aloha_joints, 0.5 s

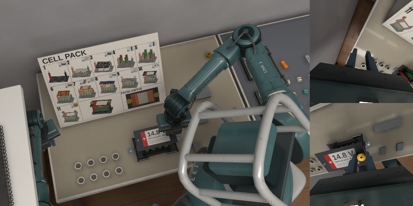R joints 85 32 -105 123 -103 77 122, 326 -85 902, 0 1 -100, -49 -87 0, 24. L joints 78 38 -84 68 81 -85 -162, 568 273 917, 0 0 -100, -20 -98 0, 26. Torso joints 433. Base. Camera 11 309 2144, 32 -31 -90, -67 -74 2
[1.353, 0.666, -1.462, 1.192, 1.422, -1.489, -2.825, 0.24, 1.484, 0.564, -1.834, 2.147, -1.804, 1.347, 2.125, 0.22, 0.433, 0.000, 0.000, 0.000]

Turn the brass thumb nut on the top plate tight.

[1.353, 0.666, -1.462, 1.192, 1.422, -1.488, -2.825, 0.24, 1.474, 0.566, -1.824, 2.147, -1.809, 1.357, 2.228, 0.00, 0.433, 0.000, 0.000, 0.000]
